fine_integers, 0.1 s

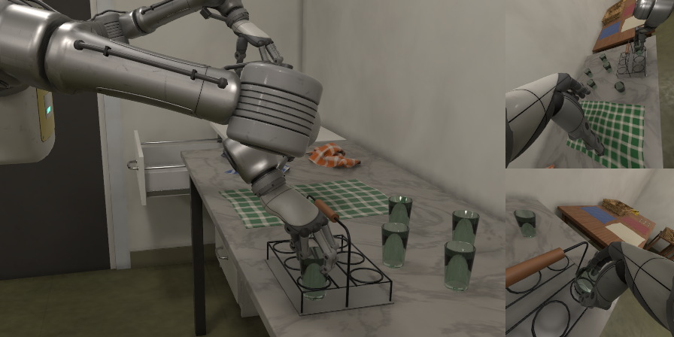R 576 -184 890, 24 9 -97, 37 -93 1, 48, tips 13 18 134, 25 82 136, 8 82 136, -11 46 60. L 620 374 1163, 0 0 -100, -63 78 0, 104, tips 9 10 133, 25 -112 135, 6 -113 135, -11 -113 131. Base. Camera 216 -1063 1319, 26 93 -26, 96 -27 0
57579,-18393,88980,-30193,-5858,-3938,4811,1320,1781,13408,2545,8206,13564,753,8219,13551,-1143,4645,6034,62023,37448,116289,10521,-29601,11,10370,877,994,13308,2487,-11243,13486,647,-11264,13529,-1135,-11319,13131,0,0,0

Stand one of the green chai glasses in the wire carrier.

57620,-18384,88408,-30190,-5854,-3951,3342,1221,3586,13106,2434,7330,13432,738,7310,13344,-1096,4583,6043,62018,37434,116297,10523,-29607,-7,10370,877,992,13309,2491,-11245,13485,644,-11258,13531,-1138,-11316,13132,5,6,0
